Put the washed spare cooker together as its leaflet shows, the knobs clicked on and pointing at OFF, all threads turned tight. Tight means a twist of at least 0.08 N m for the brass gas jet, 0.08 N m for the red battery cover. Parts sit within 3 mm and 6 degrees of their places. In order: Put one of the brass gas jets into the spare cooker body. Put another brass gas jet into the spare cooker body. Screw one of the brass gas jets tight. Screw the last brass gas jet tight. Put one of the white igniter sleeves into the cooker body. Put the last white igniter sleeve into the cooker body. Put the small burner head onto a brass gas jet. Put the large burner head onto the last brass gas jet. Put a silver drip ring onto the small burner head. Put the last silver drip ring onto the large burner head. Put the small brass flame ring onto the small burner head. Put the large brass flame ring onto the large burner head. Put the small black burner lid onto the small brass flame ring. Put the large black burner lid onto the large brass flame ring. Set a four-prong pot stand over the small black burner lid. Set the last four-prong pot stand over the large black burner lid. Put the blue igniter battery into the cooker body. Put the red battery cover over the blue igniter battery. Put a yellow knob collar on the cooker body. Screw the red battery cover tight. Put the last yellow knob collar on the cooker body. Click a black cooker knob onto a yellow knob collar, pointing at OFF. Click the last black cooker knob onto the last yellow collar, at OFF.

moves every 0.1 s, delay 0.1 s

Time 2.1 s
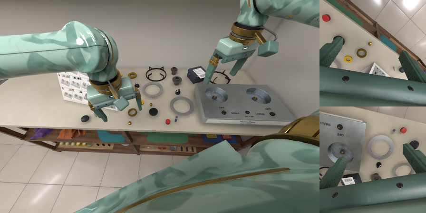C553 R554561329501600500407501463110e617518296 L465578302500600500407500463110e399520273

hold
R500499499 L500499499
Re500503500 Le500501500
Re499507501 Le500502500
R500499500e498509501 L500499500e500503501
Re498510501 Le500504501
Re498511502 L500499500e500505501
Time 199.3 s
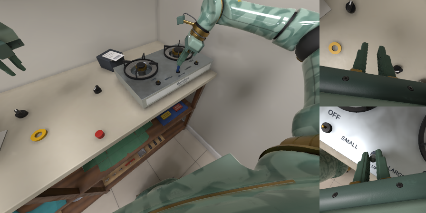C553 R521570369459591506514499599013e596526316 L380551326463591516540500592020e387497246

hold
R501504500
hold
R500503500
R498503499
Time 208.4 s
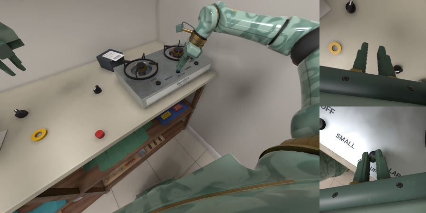C553 R522577369460592504513501599013e596528317 L380551326463591516540500592020e387497247

R501502499
R501503499
hold
R501503500
R500503500
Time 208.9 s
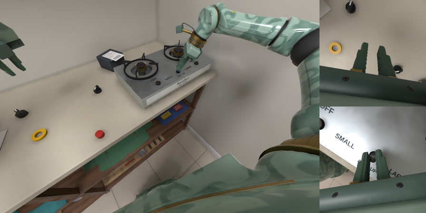C553 R522578369460591505513501599013e596529316 L380551326463591516540500592020e387497247

hold
R501503500
R501503499
hold
R500503499
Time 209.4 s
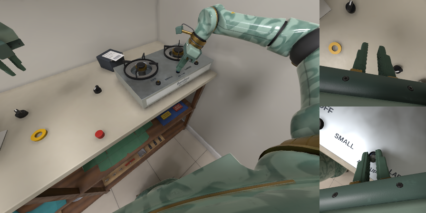C553 R522578369460591504513501599013e596529317 L380551326463591516540500592020e387497247

R500503500
hold
R501502499501500500500
R501502499
R501502500
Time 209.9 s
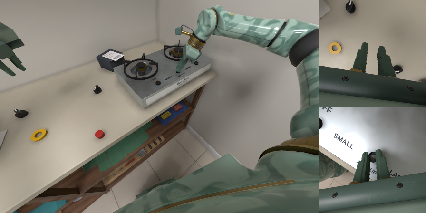C553 R522579369460591505513500599013e596529317 L380551326463591516540500592020e387497246

R501502500
R500503500
hold
R500504500
R500504500499500499500
hold
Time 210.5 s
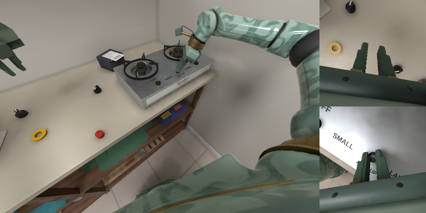C553 R521580369460591505513500599013e596530317 L380551326463591516540500592020e387497247

R501502499
hold
R500500500
hold
hold
hold
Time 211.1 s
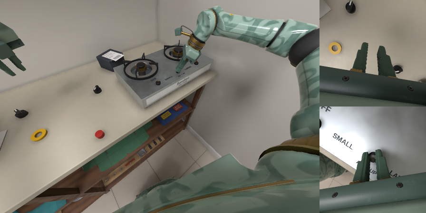C553 R521580369461592504513501599013e596529317 L380551326463591516540500592020e387497246

hold
R500500500500500500511
hold
hold
hold
R500495499
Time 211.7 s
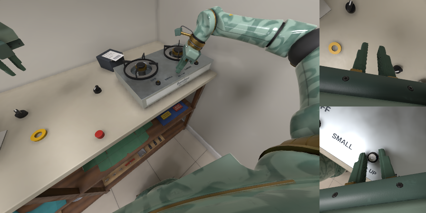C553 R521580369461592504513501599024e596529317 L380551326463591516540500592020e387497246

R500484498
R494476494500500499500
R483476483500500498500
R472482474500500496526
R466489468500500495500
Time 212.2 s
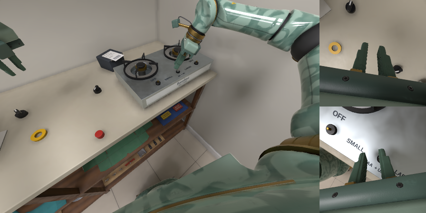C553 R518572366462592504513501599024e595526317 L380551326463591516540500592020e387497246

R463496465499500495500
R462501464499500495500
R463503464499500495500
R463505464499500495500
R463506464499500494500
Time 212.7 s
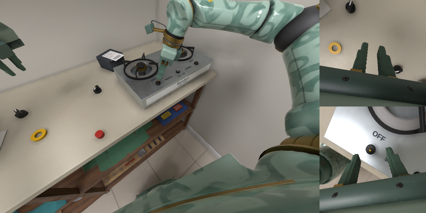C553 R496570346471596504514500599050e583522322 L380551326463591516540500592020e387497246

R462507465500500494500
R462507465500500494500e455492507
R463508465499500494500e454492504
R464508465499499494500
R464509465499499495500
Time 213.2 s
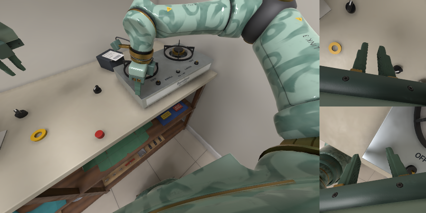C553 R476575328483598502514500599050e560518327 L380551326463591516540500592020e387497246

R463510465500500495500
R463510465500500495500
R463510464499500495500
R463511465499500495500
R463511465500500495500
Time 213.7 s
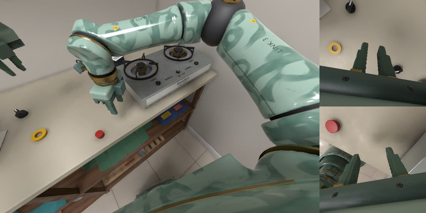C553 R455580309493600501514500599050e533518324 L380551326463591516540500592020e387497247

R463511466500500496500
R466510468500500497500
R473508475
R482505483500500500500
R492502493
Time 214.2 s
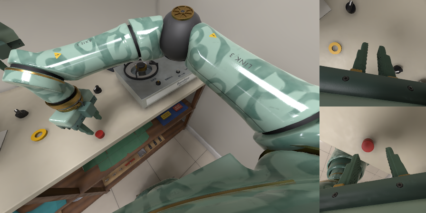C553 R438586294500600501514499599050e509521313 L380551327463591516540500592020e387497247

hold
hold
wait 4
R500500500
hold
hold
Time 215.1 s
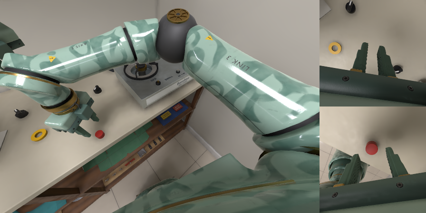C553 R437586293499600501514500599050e506522311 L380551326463591516540500592020e387497247

R502509498
R504518496499500499500
R504524497
R502525498
R501521499
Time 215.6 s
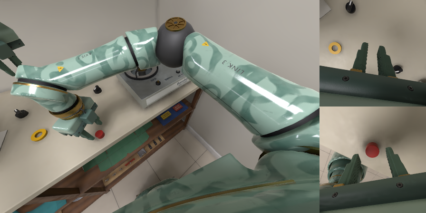C553 R438593292500600500514500599050e506526312 L380551326463591516540500592020e387497246

R501514499
R500506499
R500502500
hold
R501499500500500500465
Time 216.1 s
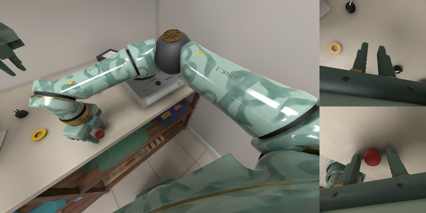C553 R438600292500600500514500599050e506530312 L380551326463591516540500592020e387497247

hold
hold
hold
hold
hold
R502487501500499500500 L500509490500500500540
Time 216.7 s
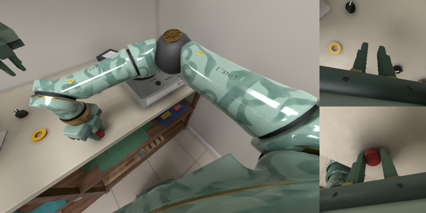C553 R438600292500600500514500599029e506530312 L380551326463591516540500592020e387497247

R505474504500497500500 L499520479500500500540
R515468513500494500500 L498529469500500500539
R526468523500491500500 L498535463
R534472530500489500500 L499538461
R537476533500488500500 L499538460
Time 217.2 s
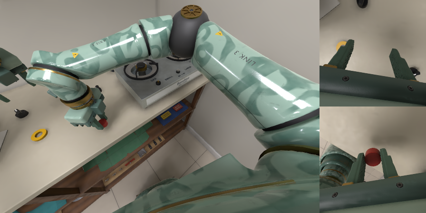C553 R446586299500600500503500600029e513521316 L379565313462591516540500592070e379501237

R538480534500487499500 L498538460e480524472
R538483535500486499500 L498537462500499500500e482527474
R539485536500485499500 L499530469
R540486536500485500500 L500521477
R540488536500485500500 L501511487
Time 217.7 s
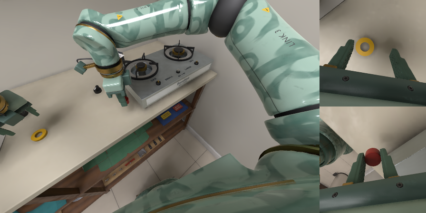C553 R466576318500600500478500598029e536513323 L378583294462591517539499592070e369513223

R539489536500484499500
R539490536500484499500
R539490537500484500500
R540492537500485500500
R540493536500485499500
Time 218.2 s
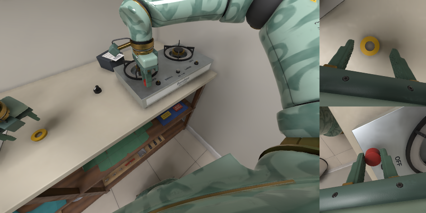C553 R487571337499600500451500587029e557509324 L378585292462591516539500592070e368515221

R540494536500485499500
R539495536500486500500
R539497537500487500500
R539498537501488500500
R538501535501489500500
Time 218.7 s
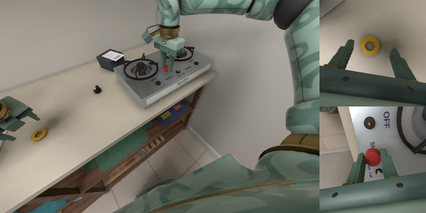C553 R509569357500600499430500571029e571509322 L378585292462591516539500592070e368515221

R535505532500490500500
R525509523500493499500
R515511514501496499500
R506507506
hold
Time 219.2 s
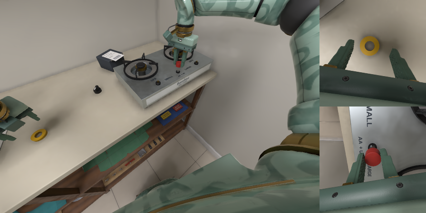C553 R522573369500600500421500562029e577512322 L378585292462591516539500592070e368514221

hold
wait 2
R500504498
R499509497 L499501499
R499510497 L497510499
R500508499 L496520500500500499500
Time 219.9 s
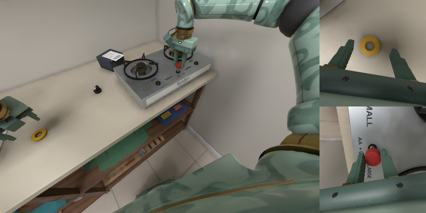C553 R522575369500600500421500562029e577513322 L378585292462591516539500592070e368515221

R500507500 L496525500
R500507499 L497526500
R500507499 L499522500500500500500
R500507499 L500515499
L500507499
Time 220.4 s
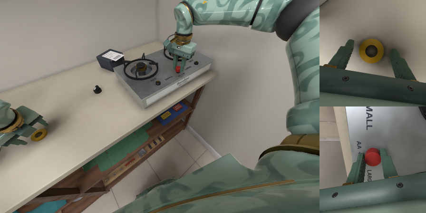C553 R522579368500600500421500562029e578515323 L376598292463592516539500592070e367520223

R500501500
hold
L501499500500500500466
hold
hold
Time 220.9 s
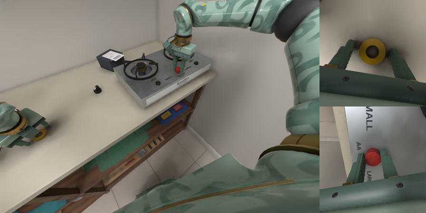C553 R522580369500600500421500562029e577515323 L376600292463592516539500592056e367521224

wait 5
L500500501
hold
hold
hold
R500501500500523500500
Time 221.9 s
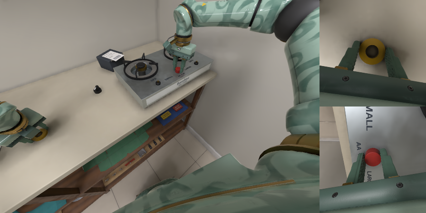C553 R522580368500600500421500562029e577515323 L376600292463592516539500592049e367521224

R500502500500546500500
R500502500500555500500
R501502499500556499500
R501502499500557499500
R501502499500557499500
